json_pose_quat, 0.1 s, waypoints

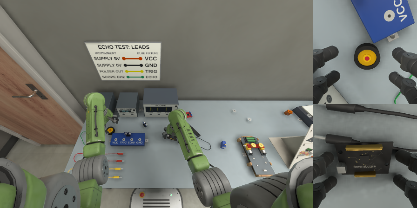R 442 -108 817, 0 0 -100, -31 -95 0, 77, tips 18 -47 146, 18 47 147, -18 47 147, -18 -47 147. L 483 297 898, 0 0 -100, -87 50 0, 67, tips 19 42 146, 18 -41 147, -18 -42 147, -18 42 147. Base. Head 0 52. Camera 108 1 1601, 62 0 -79, 0 -100 0
{"right": {"position": [0.442, -0.108, 0.817], "rotation": [0.001, 0.988, -0.157, 0.001], "gripper": 0.077, "thumb": [0.018, -0.047, 0.146], "index": [0.018, 0.047, 0.147], "middle": [-0.018, 0.047, 0.147], "ring": [-0.018, -0.047, 0.147]}, "left": {"position": [0.483, 0.297, 0.898], "rotation": [0.000, -0.501, 0.865, 0.000], "gripper": 0.067, "thumb": [0.019, 0.042, 0.146], "index": [0.018, -0.041, 0.147], "middle": [-0.018, -0.042, 0.147], "ring": [-0.018, 0.042, 0.147]}, "base": [0.000, 0.000, 0.000], "head": [0.000, 0.902]}

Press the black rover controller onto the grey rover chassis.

{"right": {"position": [0.442, -0.108, 0.813], "rotation": [0.001, 0.988, -0.157, 0.002], "gripper": 0.078}, "left": {"rotation": [-0.001, -0.497, 0.868, 0.001], "thumb": [0.019, 0.041, 0.147], "index": [0.018, -0.042, 0.147]}, "head": [-0.004, 0.903]}
